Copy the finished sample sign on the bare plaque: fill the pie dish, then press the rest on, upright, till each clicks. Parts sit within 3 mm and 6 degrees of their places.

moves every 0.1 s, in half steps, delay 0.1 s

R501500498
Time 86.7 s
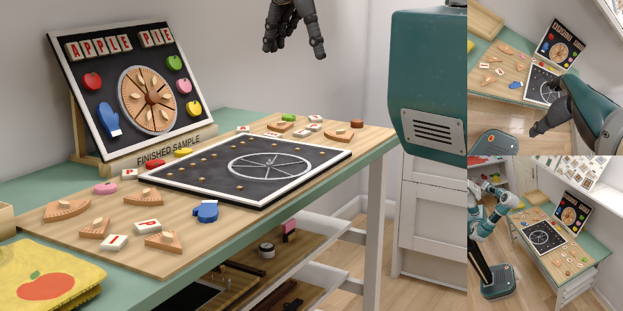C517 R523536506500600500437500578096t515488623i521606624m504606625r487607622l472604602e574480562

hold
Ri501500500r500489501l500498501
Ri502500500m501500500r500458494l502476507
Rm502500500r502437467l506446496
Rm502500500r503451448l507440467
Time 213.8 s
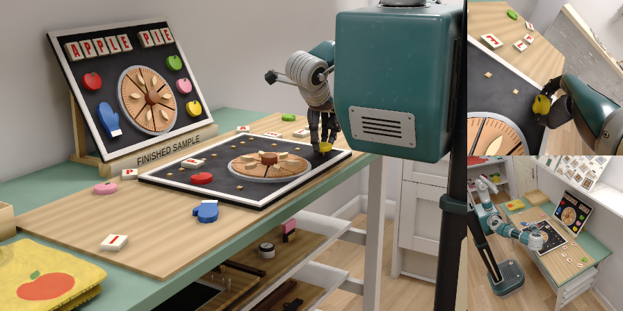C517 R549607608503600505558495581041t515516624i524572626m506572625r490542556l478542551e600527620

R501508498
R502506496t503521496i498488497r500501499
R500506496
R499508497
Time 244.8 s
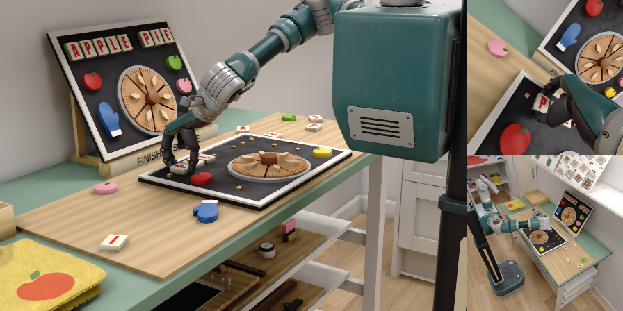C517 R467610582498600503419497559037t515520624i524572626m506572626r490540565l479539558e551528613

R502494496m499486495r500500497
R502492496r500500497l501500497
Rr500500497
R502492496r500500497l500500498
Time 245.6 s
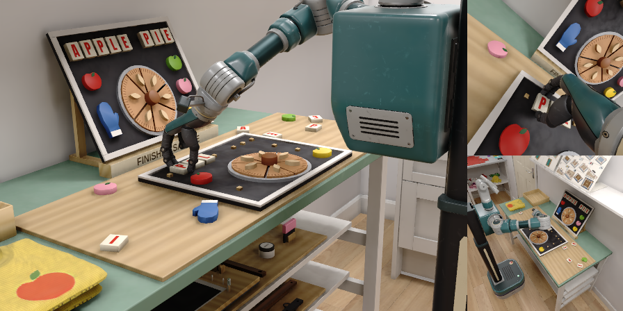C517 R467610582498600502419497559037t515520624i524572626m507573626r490541558l479540553e551528613

R502496496t500499500i500501500m500501500r500499501
Rt500499500i500501500
Rt500498500i500501500m500501500
Rt500498500i500501500m500501500
R500496496t500495500i500505500m500505500r500500501l500500501
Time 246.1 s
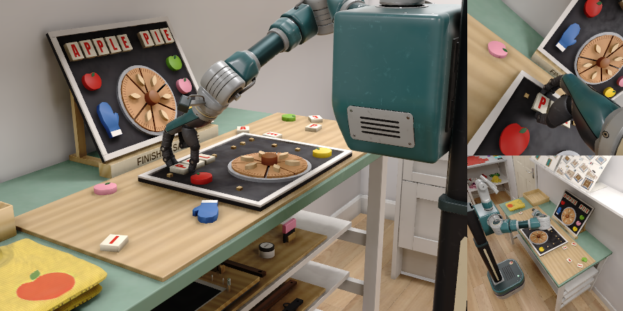C517 R467609582498600502419497559042t515518624i524575626m506575626r490540559l479539554e551528613

R500478496t500494500i500508499m500507499r500500502l500500503
R496462494500502500500t500496500i500505499m500504499r500499503l500500503
R472464484500514500500i500501500r500501504l501500503
R442480467500528500500r500501504l500500503
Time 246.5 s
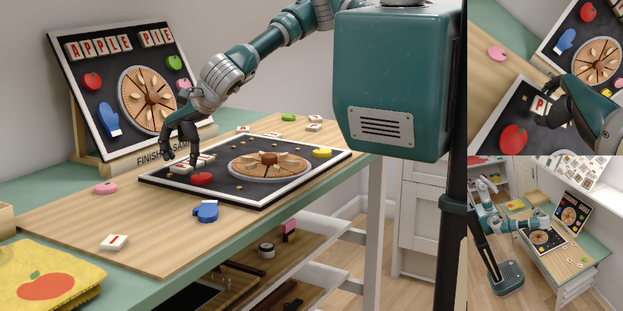C517 R466604581498600502422497562053t515513624i524581625m507581625r490539562l479539557e549525611

R406494445500544500500r500501503l500500502
R385500432500558500500
R380500428501560498500r500500501l501500501
R388498431500556500500
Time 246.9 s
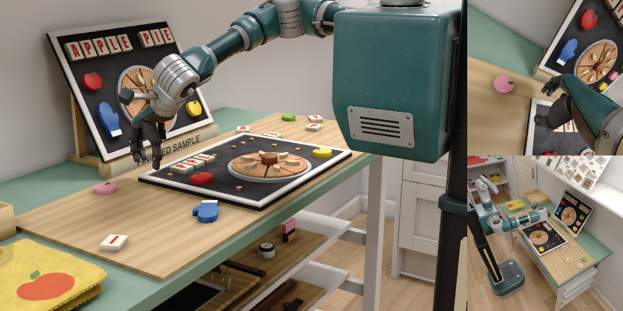C517 R447603570498600502445497583053t515513624i524581626m507581625r490540565l478539559e530528599

R410502445500546500500e414550384
R440508462502534501500
R466510482502520501500e473546445
R484506491e490536476
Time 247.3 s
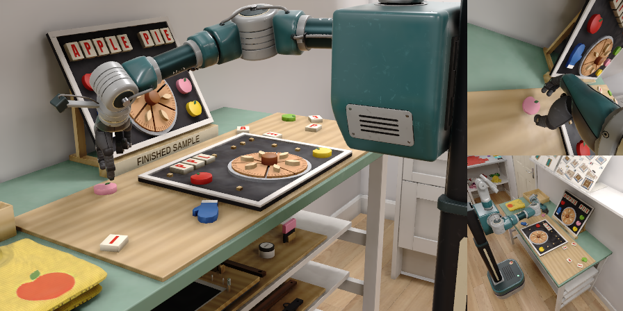C517 R429604560500600503472497596053t515513624i524581626m507581625r490540566l479539560e510538573

Re498526495
hold
R501498498500502500500e503514499
Re500518496
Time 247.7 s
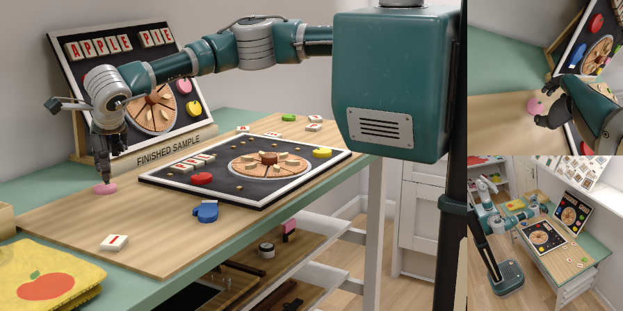C517 R429604559499600503473497596053t515513624i524581626m507581625r490540566l479539560e510542572

hold
hold
R503500499
hold
hold
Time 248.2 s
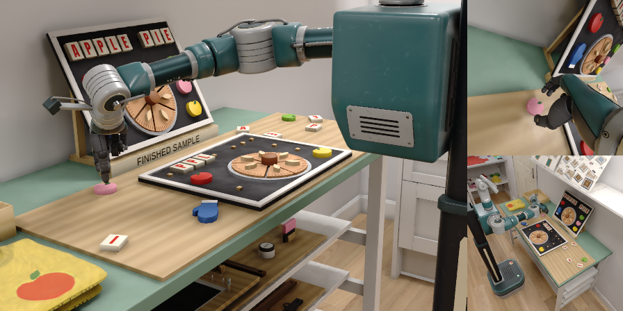C517 R429605559500600503474497596053t515513624i524581626m507581625r490540566l479539560e510543572

hold
R502514496502502501500e500524494
R502530494e496538488
R503538493500502500500e500538489
R502532496
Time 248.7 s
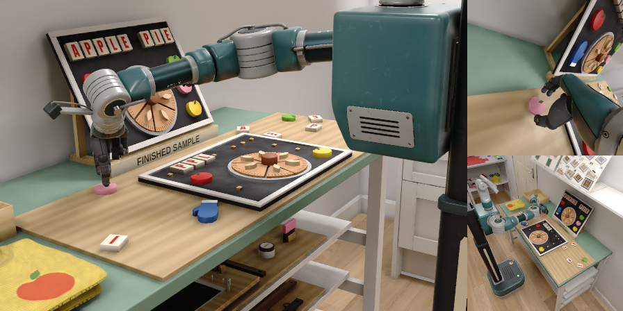C517 R429608559500600503475497597053t515513624i524581626m507581625r490540566l479539560e510548571

R501526498
R501518498
R503510499
R503510499
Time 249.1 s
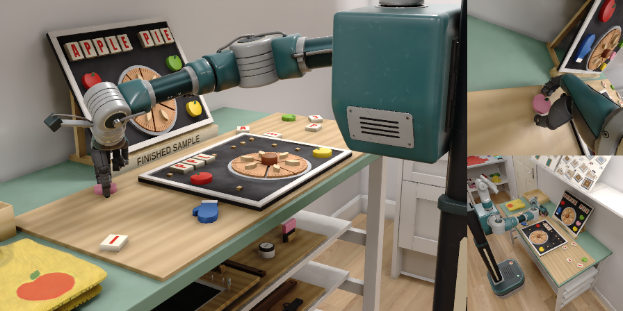C517 R429612559499600503475497597052t515513624i524581626m507581625r490540566l479539560e510550570

hold
hold
R502504496t500503500i500497499m500497500
R502498496t500505500i500494499m500495500
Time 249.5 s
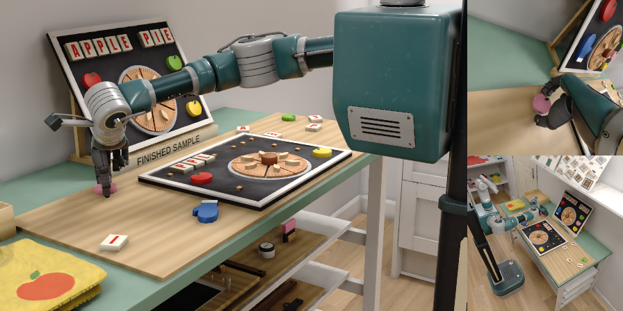C517 R429612559499600502475498597051t515513624i524580625m507580625r490540566l479539560e510550570

Ri500495500
Rt501505500i500496500m500495500
R503496499t501504500i500496500m500495500
Rt500504500i500495500m500495500
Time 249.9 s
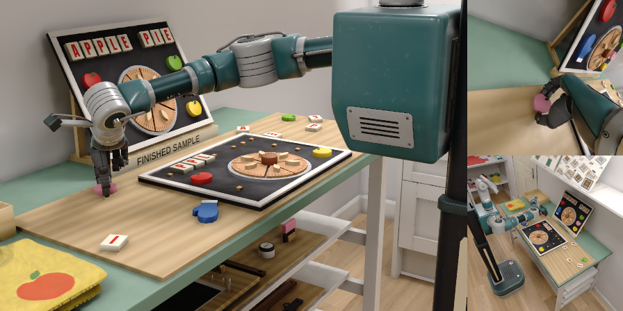C517 R429612558499600503475497597040t515518624i524573625m506573625r490540566l479539560e510550570

Rt500504500m500495500
Rt500501500i499500500m499500500
Rt501509499i499498500m500497499r500500499l500500499
Rt501517497i499494499m500494498r500500497l500500497
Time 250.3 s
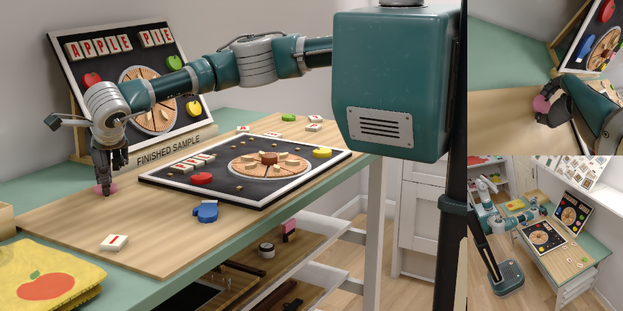C517 R429612558499600503475497597038t515519624i524572625m506572625r490540566l479539559e510550570

Rt502520495i499491498m500491497
Ri499490498r500500497l501500497
R501488498t501520495i499488497m499488496r500500497
R501470498l501501498
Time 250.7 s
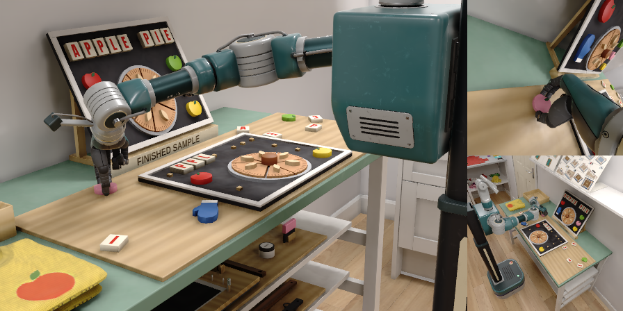C517 R429612558499600503475497597036t515521624i524572625m506572625r491540562l479539556e510550570

R507450503m500489497r499500497l500500498
R522438509502496501500
R550440525500490500500i499489498r500501497l500500498
R585450544500484500500
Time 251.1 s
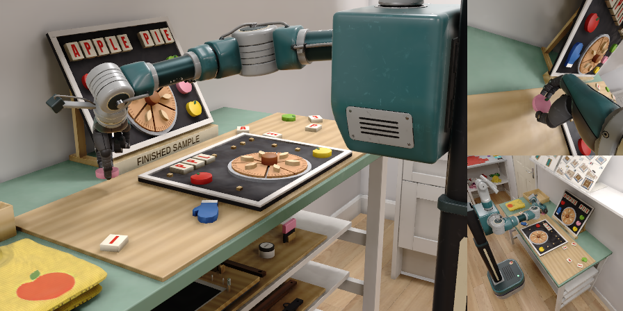C517 R433601561499600504472496596035t515521624i524571625m507571625r490540559l479539553e513543578

R613466560500480500500
R626484566500478500500r499501499l500501499e606490620
R628496567501476498500e620500611
R626500566501476498500e627494596
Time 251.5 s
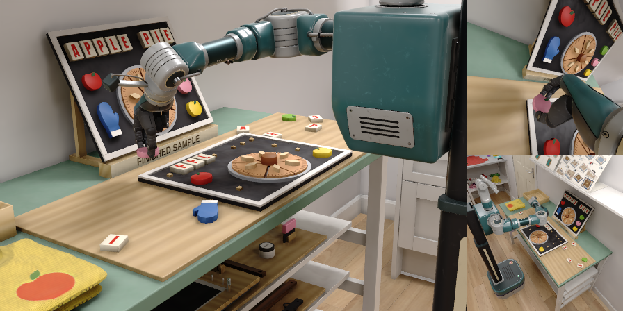C517 R454596572498600504460496591035t515521624i524571625m507571625r490541557l479540552e528540597

R625500563501476498500r500501499l500501499e635492582
R625500563501476498500
R627500564500476500500
R626500566500476500500
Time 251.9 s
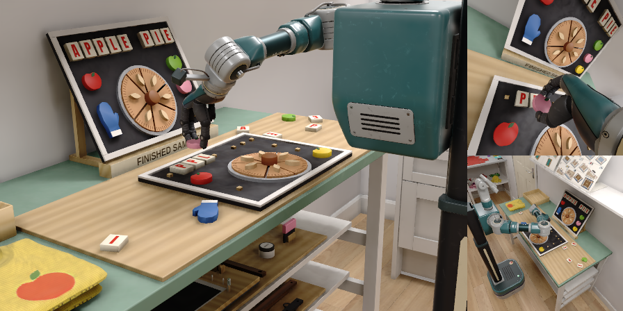C517 R483596588497600504443495582035t515521624i524571625m507571625r490542556l478541551e564538618

R625500563503476499500
R623500562503476499500
R623498562501476498500
R625498565500478500500
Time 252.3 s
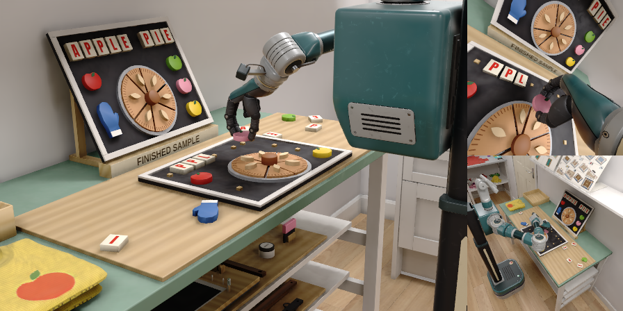C517 R505596601497600504431495572035t515521624i524571625m507571625r490542556l478541551e593537621

R623506562500478500500
R622520562503478499500e668506419
R596534551503482499500e621504427
R557542530500490500500e563502457
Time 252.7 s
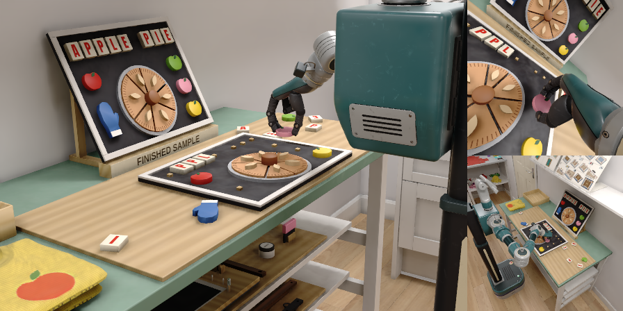C517 R532600615496600504420495559035t515521624i524571625m507571625r490542556l478541551e636538605

R521538511e520498482
R506524502501498498500e506500496
R502508501e503502497
R501502498
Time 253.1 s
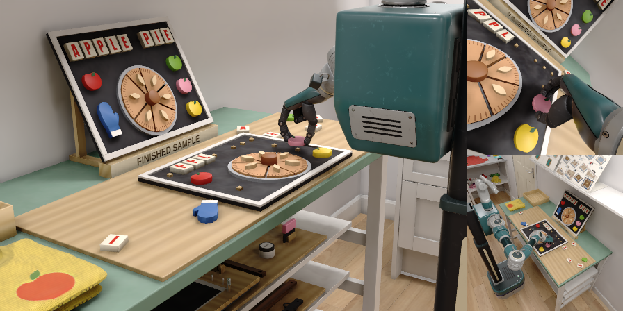C517 R535606617497600504418495557035t515521624i524571625m507571625r490542556l478541551e638537604

hold
hold
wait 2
R500504496495500502500
R500510496490498502500
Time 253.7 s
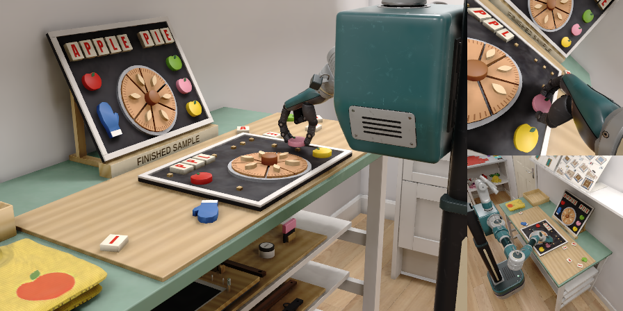C517 R535606617497600504418495557035t515521624i524571625m507571625r490542556l478541551e638538604

R502512496491498501500
R501508498
R500506496
R500506496
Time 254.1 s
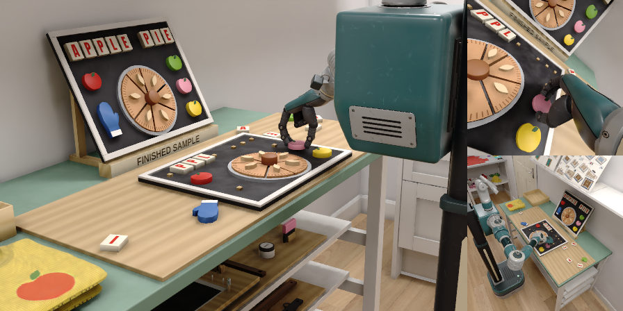C517 R535608617496600499418498557035t515521624i524571625m507571625r490542556l478541551e638538604

R501508498
R501510498
R499508497
hold
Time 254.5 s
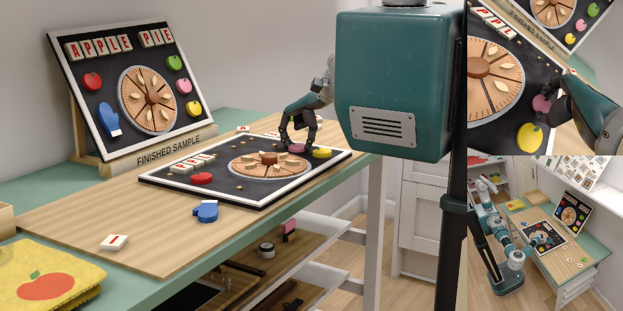C517 R535610617496600499418498557035t515521624i524571625m507571625r490542556l478541551e638538604

R501502498
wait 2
R499500497503500499500t501510499i499495499m499494499
R500498496505500498500t499500500i500499500m500499500
R500498496505500498500t500499500i500501500m500501500
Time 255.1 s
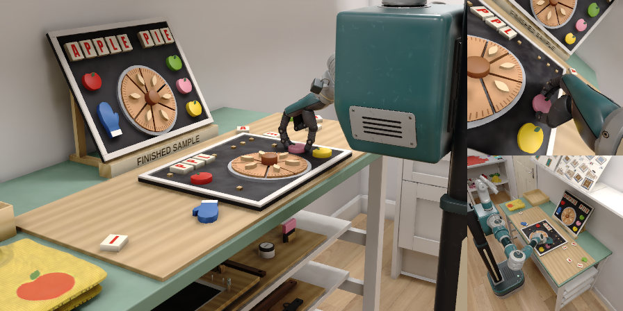C517 R535610617496600499418497557036t515520624i524571625m507571625r490542556l478541551e638538604

Rt500499500i500502500m500502500
R502498496t500499500i500502500m500502500
R501494498t500498500i500503500m500503500
R501486498t501495500i500506500m500505500r500500503l500500502
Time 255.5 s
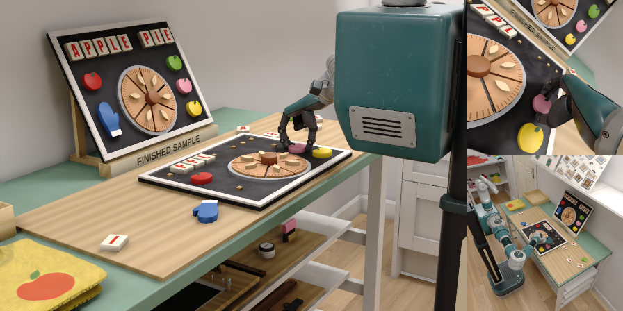C517 R535610616497600501418497556041t514518624i524574626m507574626r490542556l478541551e637538604

R502480496t501497500r500499504l500499503
R510478491498500495500i500503500r500497504l501498506
R519482486493500491500r500499505
R528488479490500487500r500500504l500500503
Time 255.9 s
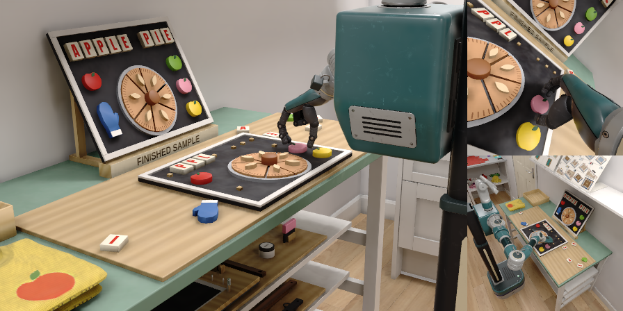C517 R536607616498600501418498557049t515515624i524579626m507578626r490541560l478540555e639537604

R531498478489500485500r500501503l500500502
R520508484r500500502l500500502
R508516492r500500502
R502524496
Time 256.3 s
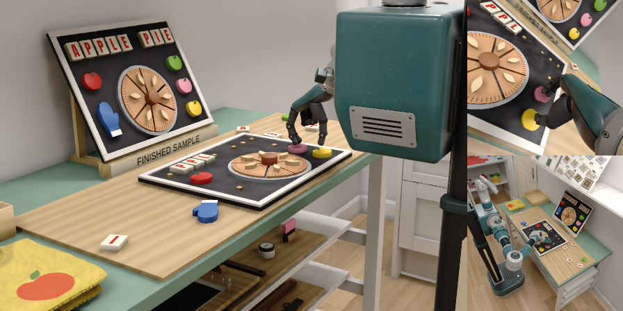C517 R541606613507600495418509556049t515515624i524579626m507579626r490541564l478539559e640537602

R502530496m500501500
R503530497
R503524497m500503501
R504508495m500504501
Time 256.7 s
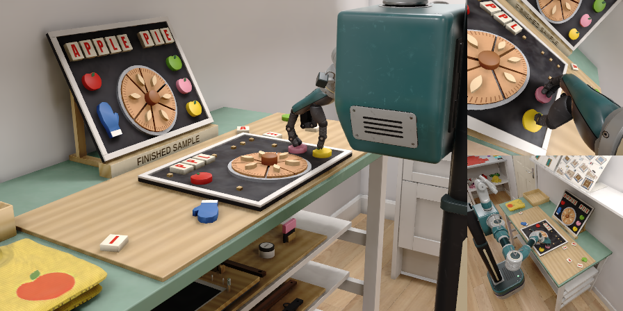C517 R541607613504600496418505556047t515515624i523577625m506577624r490541566l478539559e641537602

R501490498i500503501
R486486507502500501500m500503501
R469490517509500510500m500501500
R468504515510500513500i500499500m500499500
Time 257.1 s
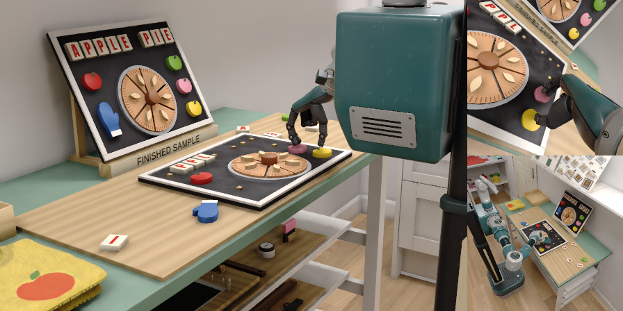C517 R540606614504600497418505556051t515515624i523580626m506580626r490541566l478539559e640537603

R478516510509500510500
R490524504504500506500
R496526500
R498518499
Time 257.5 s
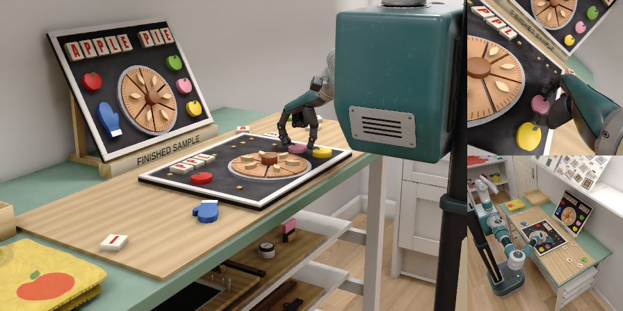C517 R535609616498600501418497557050t515515624i523579626m506579625r490541566l478539559e637538605

hold
hold
R503502497t500503500i500497500m500497500
R502498496t500505500i500495500m500495500
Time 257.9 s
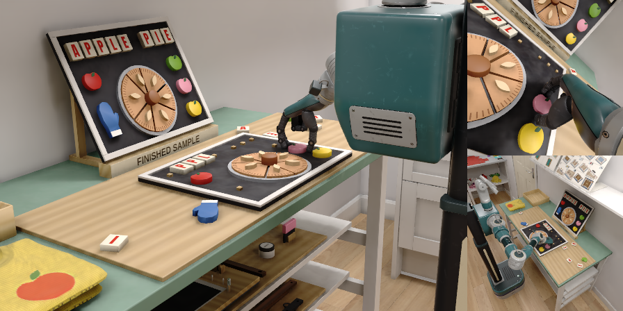C517 R535610616498600501418498557049t515515624i523578626m506579625r490541566l478539559e637538605

R501498498i500494500m500495500
Rt500504500i500494500m500495500
Rt500504500i500494500m500495500
Ri500499500m500495500
Rt501505499i500496499m500497499
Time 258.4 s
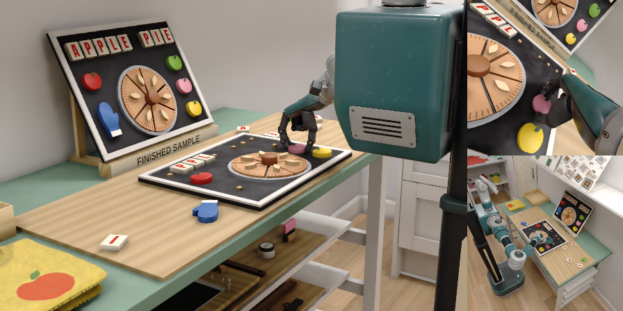C517 R535610617497600501418497557038t515519624i524572626m506572626r490541566l478539559e637538605

Rt501516497i499491498m500493497r500500498l501500498
R502498496t502526493i499486496m500488495r500500497
R502496496t502527492i498485496m500487495r500500497l501500497
R502492496t503528492i498483496m499485495r500500497
R500490496r500500497l500500498
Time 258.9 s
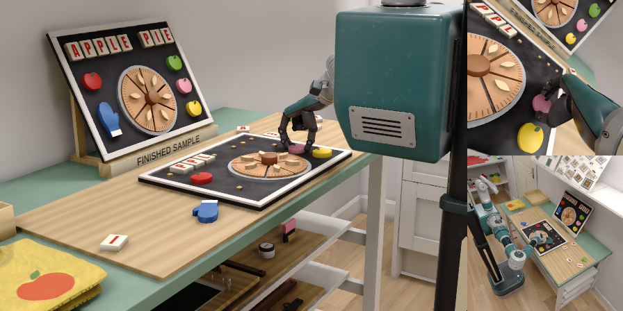C517 R535610617498600501418498557035t515521624i524571626m506572625r490541562l479539556e637537605

Rr500500497l500500498
Rr500500497l500501498
hold
Rr500501497l500501498
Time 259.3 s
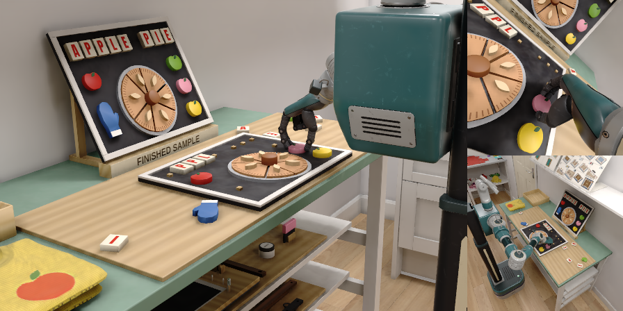C517 R535610616498600501418498557035t515521624i524571626m506571625r490540559l479540554e637537605

Rt502521495i499488497m500489497r500501498
R501494498t501507499i500496499m500496499r500500501l500499500
R501496498t500499500i500501500m500501500l500500501
Rt500499500i500501500l500500501
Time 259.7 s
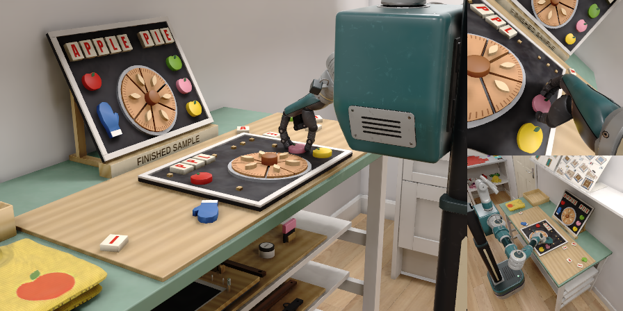C517 R535610616497600501418497557038t515520624i524572626m506572626r490541559l478540553e637537605

Rt500499500i500502500m500502500
Rt500498500i500502500m500502500
R501498498t500495500i499506500m500505500r500500501l500500501
R502480496t500493500i500508500m500508500r500499504l500500502
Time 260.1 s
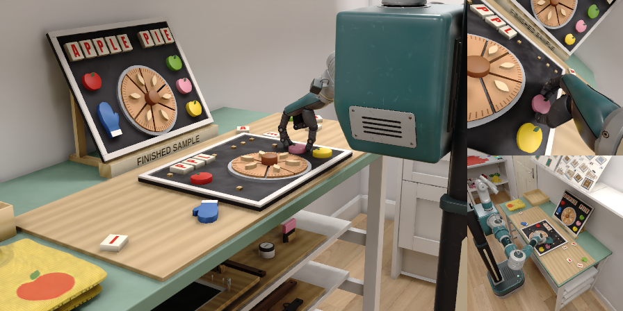C517 R535609617497600501418497557044t515517625i524575626m506576626r490541559l478540554e637537605

R498464499500502500500t500495500
R487464521502512501500r500500504l500500502
R473480545500524500500r500501503
R454492574500540500500r500500502l500500502
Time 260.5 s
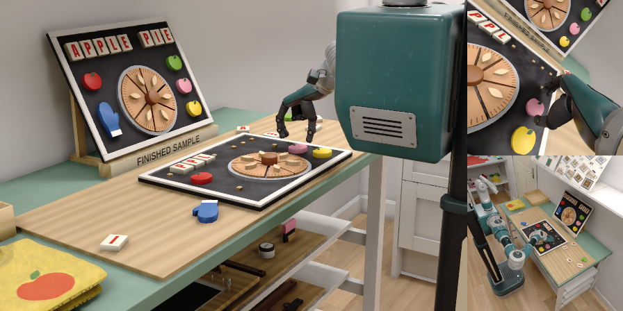C517 R534604619497600502421497561055t515512625i524581626m506582626r490540564l478540556e637537604

R441498595500550500500r500500502e416502551
R436500606500556500500l501499503e402498552
R436498607500556500500t500501500i500500499m500499499e396496546
R437498608503556499500e393500538
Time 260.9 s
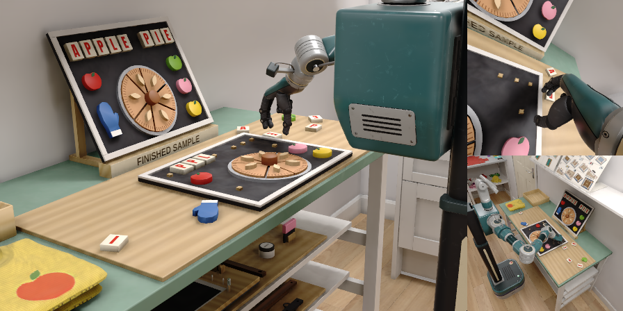C517 R520604642498600501451498587055t515512624i524581626m506582626r490540566l479539559e616538616

R437498608503558499500e383502531
R436498607503558499500e375502524
R439500600502554501500
R456504575502540501500
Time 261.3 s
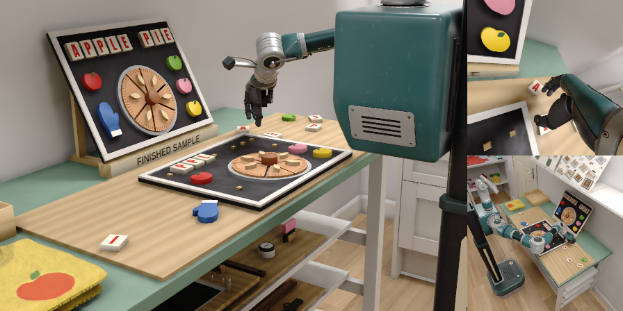C517 R507603664500600502489498599054t515512624i524581625m506581625r490540566l479539560e592538621

R474508546503526499500
R491504522503514499500
R494502508
hold
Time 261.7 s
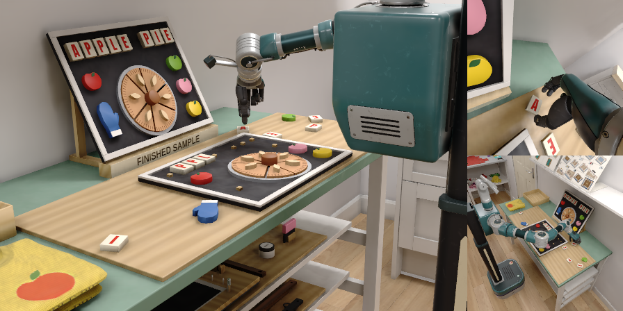C517 R503604671500600503501497600054t515512624i524582625m506581625r490540566l479539560e583539621

hold
hold
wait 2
R499514497
R496528498
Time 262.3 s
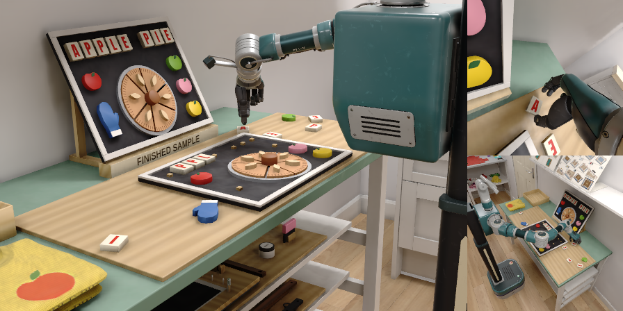C517 R503605671500600503501497600054t515512624i524582625m506581625r490540566l479539560e582539621

R496534498
R499530497
R500526496
R499518497
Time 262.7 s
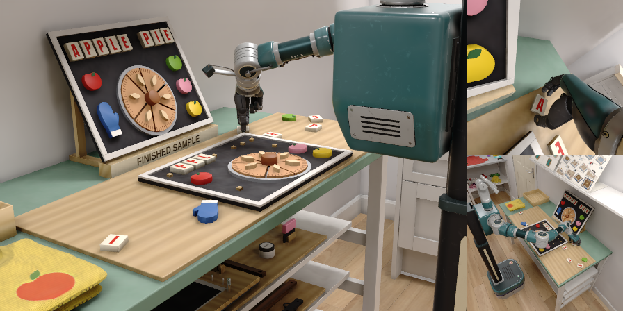C517 R502612671500600503501497600054t515512625i524582625m506581625r490540566l479539560e581542621

hold
Rt501500500
hold
hold
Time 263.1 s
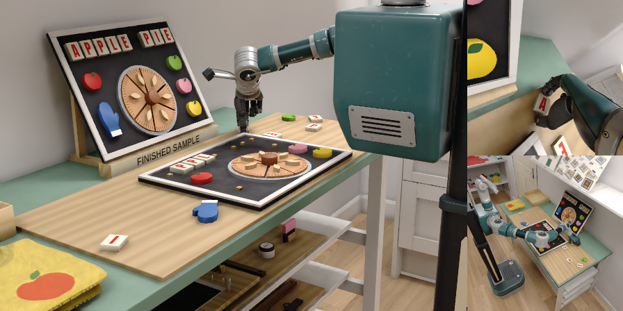C517 R502613671500600503501497600054t514512624i524582625m506581625r490540566l479539560e580542621

R502502496t501505500i500495500m500496500
R502498496
R502496496t501505500i500495500m500495500
Rt501505500i500496500m500496500
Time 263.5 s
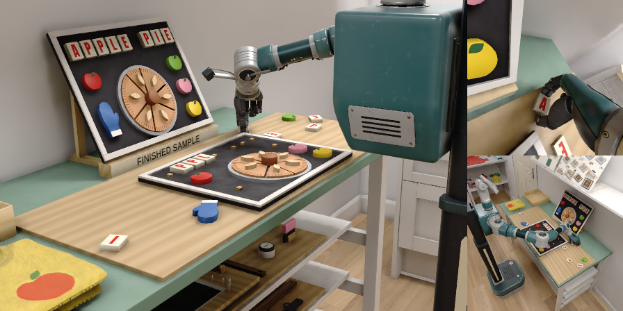C517 R502613671500600503501497600047t514515624i524577625m506577625r490540566l479539560e580542621

Rt501504500i500496500m500496500
Rt500504500i500496500m500496500
Rt500504500i500496500m500496500
Rt500501500i500501500m501500500
Rt501508499i499498500m500498499r500500499l500500499
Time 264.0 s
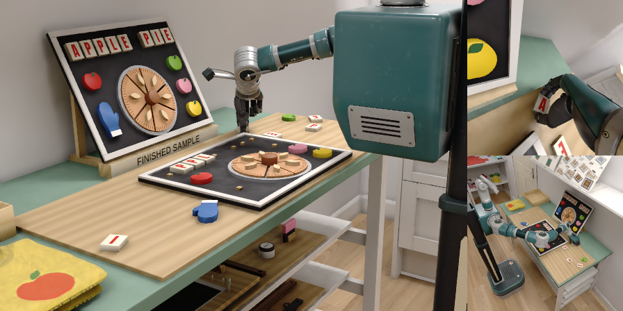C517 R502613671500600503501497600040t515518625i524573625m506573625r490540566l479539560e580542621

Rt501516497i499494499m500494498r500500497l500500497
R502494496t502520495i499490498m500491497
R502478496t501518496r500500497l501500497
R499460493t501519496i499488498m500489497r500500497
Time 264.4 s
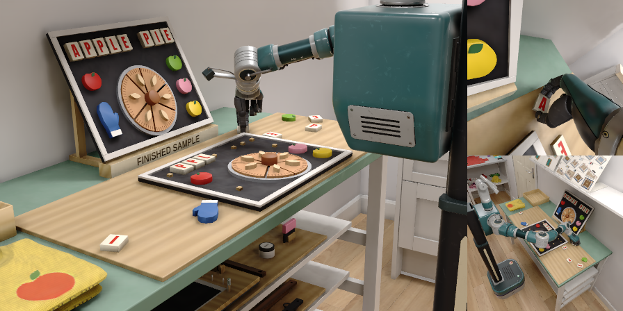C517 R502611671500600503501497600037t515521624i524573625m507573625r491540563l479539557e581542621

R490450478500494500500m499489497l501501498
R482454456500488500500i499489498r500500497l500500498
R468470422500478500500l500500498
R456484393500470500500r499500497l500500498
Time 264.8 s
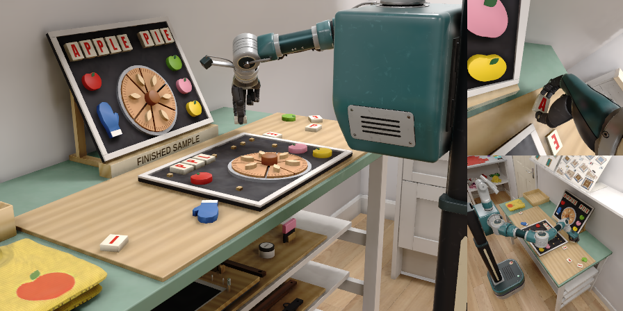C517 R498603663500600503493497600037t515520624i524572625m506572625r491540560l479540554e583538621

R448496376500466500500
R446498375500464500500
R448500376500464500500r500501499l500501499e470494498
R448498376498464499500
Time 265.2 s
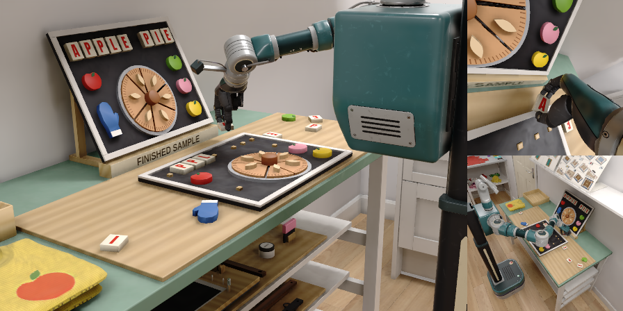C517 R488602637499600503468496595037t515520624i524572625m506572625r490540558l479540552e579538621

R448498376498464499500
R448498376500464500500r500501499l500501499
R448500376500464500500
R448498376500466500500
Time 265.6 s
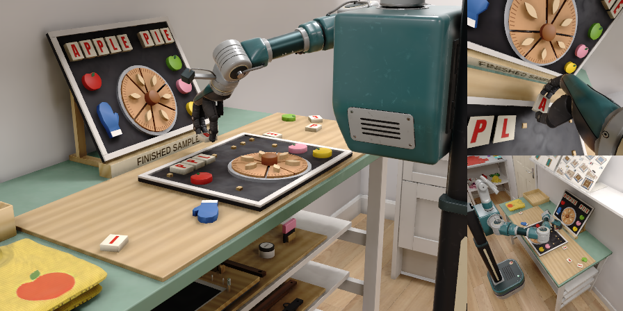C517 R477602612499600503445497584037t515520624i524572625m506572625r490541557l478542551e569538619

R448498376498466499500m500491498r500501499
R448500376498464499500
R448500376500464500500
R452502382499466502500
